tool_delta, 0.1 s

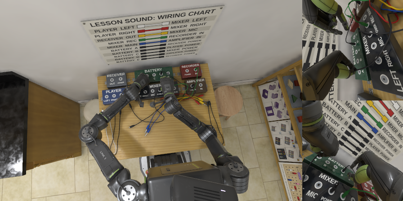R 67 997 338, -8 87 48, -12 -49 87, 6, tips 15 32 124, 16 62 126, 6 44 74, -10 40 66, -21 39 60. L -67 1047 367, -27 84 48, -85 3 -53, 0, tips 9 -43 124, 18 -47 124, 6 -45 64, -10 -43 57, -22 -41 52. Base. Camera 1965, 0 98 21, 100 0 0

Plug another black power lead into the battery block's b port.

R500500500500500500501t500500500i500500500m500500500r500500500l500500500 L509488506510480513500t507491498i501506498m500500500r501501500l501500500
